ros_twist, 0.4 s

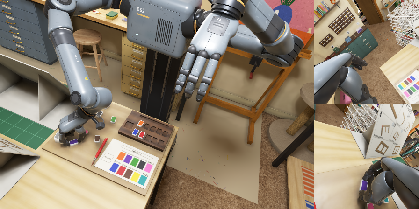R 603 -69 28, 0 1 -100, 65 -76 -1, 13, tips 17 26 124, 25 68 125, 6 44 73, -13 40 65. L 538 279 454, 0 0 -100, -100 0 0, 96, tips 17 13 122, 29 -106 123, 6 -107 125, -18 -107 121. Camera 949 338 742, -68 -21 -70, -42 90 14

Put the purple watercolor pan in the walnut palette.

right_twist: {linear: {x: -0.051, y: 0.048, z: 0.053}, angular: {x: 0.00, y: 0.00, z: 0.17}}
right_gripper: {position: 0.000}
right_thumb: {thumb_x: 0.000, thumb_y: 0.005, thumb_z: -0.002}
right_index: {index_x: 0.000, index_y: -0.005, index_z: -0.002}
right_middle: {middle_x: 0.000, middle_y: 0.000, middle_z: -0.007}
right_ring: {ring_x: 0.000, ring_y: 0.000, ring_z: -0.004}
left_twist: {linear: {x: 0.000, y: 0.000, z: 0.000}, angular: {x: 0.00, y: 0.00, z: 0.00}}
left_gripper: {position: 0.096}
left_thumb: {thumb_x: 0.000, thumb_y: 0.000, thumb_z: 0.000}
left_index: {index_x: 0.000, index_y: 0.000, index_z: 0.000}
left_middle: {middle_x: 0.000, middle_y: 0.000, middle_z: 0.000}
left_ring: {ring_x: 0.000, ring_y: 0.000, ring_z: 0.000}
